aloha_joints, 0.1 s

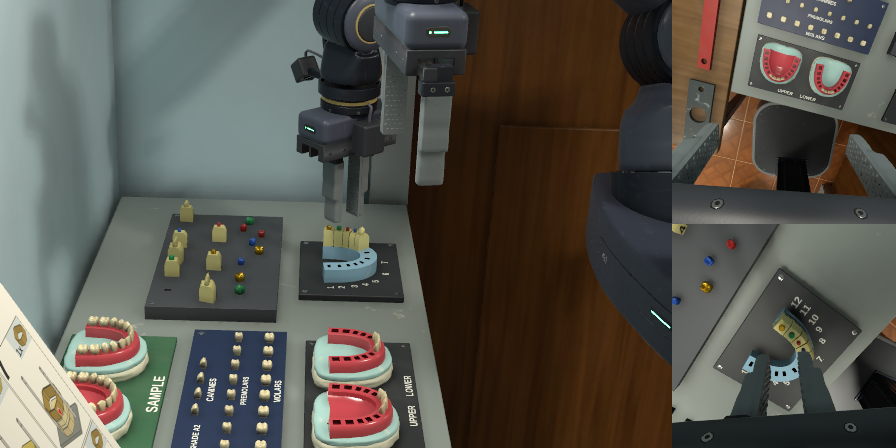R joints 3 33 -1 110 -32 40 81, 432 -232 80, 0 0 -100, -86 -51 0, 23. L joints -29 26 -7 90 -16 73 29, 451 96 275, 0 0 -100, 0 -100 0, 110. Torso joints 520. Base. Camera 686 934 580, -19 -90 -40, -98 19 4
[-0.511, 0.448, -0.124, 1.577, -0.282, 1.270, 0.500, 1.00, 0.046, 0.582, -0.014, 1.922, -0.552, 0.693, 1.416, 0.21, 0.520, 0.000, 0.000, 0.000]

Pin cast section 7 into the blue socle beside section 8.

[-0.511, 0.449, -0.124, 1.576, -0.282, 1.270, 0.500, 1.00, 0.025, 0.675, -0.037, 1.719, -0.471, 0.784, 1.514, 0.21, 0.520, 0.000, 0.000, 0.000]
